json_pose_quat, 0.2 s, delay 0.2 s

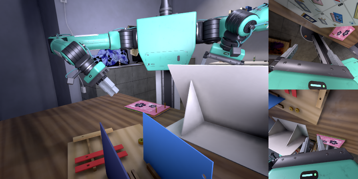R 485 -193 169, -22 59 -78, -44 -77 -46, 27. L 343 217 206, -40 -23 -89, -20 -93 33, 110. Base. Camera 1034 52 312, -94 -27 -23, -26 96 -7
{"right": {"position": [0.485, -0.193, 0.169], "rotation": [0.285, -0.924, 0.185, 0.175], "gripper": 0.027}, "left": {"position": [0.343, 0.217, 0.206], "rotation": [0.143, 0.963, -0.130, -0.189], "gripper": 0.110}, "base": [0.000, 0.000, 0.000]}

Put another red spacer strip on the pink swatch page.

{"right": {"position": [0.557, -0.185, 0.150], "rotation": [0.184, -0.934, 0.285, 0.110]}, "left": {"rotation": [0.144, 0.962, -0.130, -0.190]}}
